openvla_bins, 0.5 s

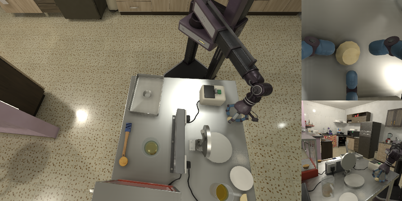R 493 114 913, -24 68 69, -95 -33 0, 52, tips 0 -34 135, 29 17 135, -29 17 134. Camera 922, -7 -44 -89

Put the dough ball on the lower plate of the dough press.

129 132 136 146 144 119 93 128 128 128 128 128 128 128 128 128
